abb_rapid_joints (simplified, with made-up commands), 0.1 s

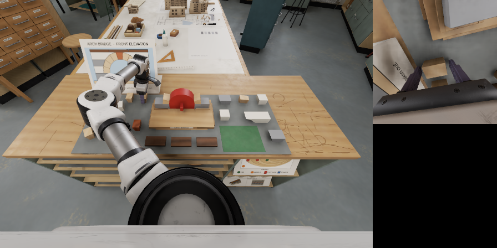R joints -48 91 106 60 91 79 78, 860 253 37, 0 18 -98, -100 1 0, 68. Torso joints 633. Base. Head 0 55. Camera 242 0 634, 57 0 -82, 0 -100 0
MoveAbsJ [-47.7,91.3,105.9,59.6,90.9,79.1,77.7], v10, fine, tool0;
g_MoveTo 68.0;
Set_torso [633.0];
Set_base [0.0,0.0,0.0];
Set_head [0.0,54.9];

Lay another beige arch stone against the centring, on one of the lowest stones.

MoveAbsJ [-47.7,90.8,106.2,59.4,91.2,78.6,77.6], v60, fine, tool0;
